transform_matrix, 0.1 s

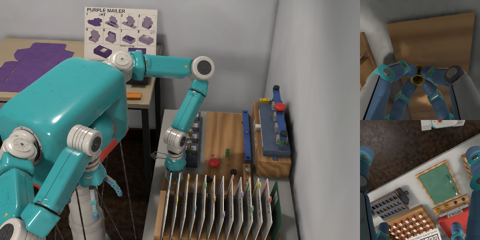R 282 -248 401, 0 0 -100, 79 62 0, 126, tips 0 -73 123, 72 0 123, 0 72 123, -72 0 123. L 294 236 40, 1 0 -100, -87 50 -1, 12, tips 0 11 122, 14 0 123, 0 -15 123, -11 0 122. Base. Camera 896 -935 1388, -35 70 -62, 89 45 1
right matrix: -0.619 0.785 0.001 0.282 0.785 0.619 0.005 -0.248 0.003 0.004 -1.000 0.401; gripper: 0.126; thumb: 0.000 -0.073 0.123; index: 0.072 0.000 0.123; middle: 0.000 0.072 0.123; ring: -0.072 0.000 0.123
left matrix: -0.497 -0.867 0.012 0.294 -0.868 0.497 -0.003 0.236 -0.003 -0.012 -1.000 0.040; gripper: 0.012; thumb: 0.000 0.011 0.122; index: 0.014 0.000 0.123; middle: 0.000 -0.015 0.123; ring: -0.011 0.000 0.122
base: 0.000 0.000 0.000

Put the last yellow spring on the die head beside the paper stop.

right matrix: -0.619 0.785 0.002 0.282 0.785 0.619 0.005 -0.248 0.003 0.004 -1.000 0.401
left matrix: -0.498 -0.867 0.012 0.294 -0.867 0.498 -0.002 0.239 -0.004 -0.012 -1.000 0.082; gripper: 0.000; thumb: 0.000 0.001 0.118; index: -0.001 0.000 0.115; middle: 0.000 0.001 0.115; ring: 0.002 0.000 0.115
